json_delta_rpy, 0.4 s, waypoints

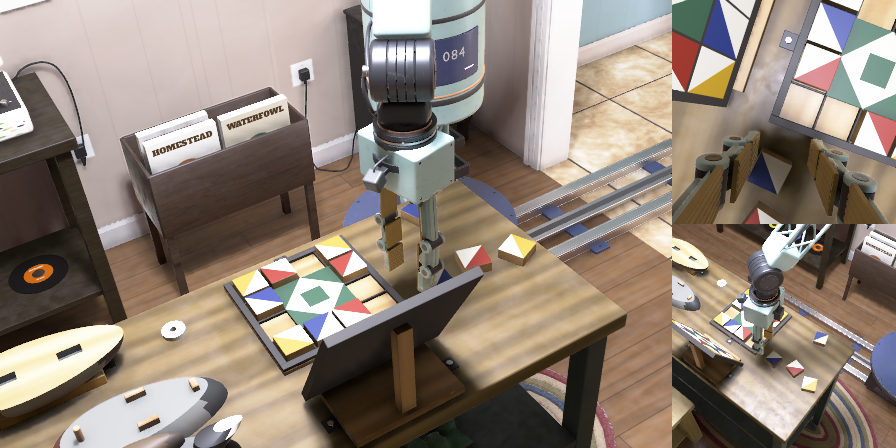R 713 -513 79, 1 -1 -100, -98 -20 0, 60. Camera 1565 -1041 944, -71 34 -61, 49 87 -9

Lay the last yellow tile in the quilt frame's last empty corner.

{"arm": {"position": {"x": 6.0, "y": 152.7, "z": -6.3}, "rotation": {"roll": 1.1, "pitch": 0.2, "yaw": 8.0}}}
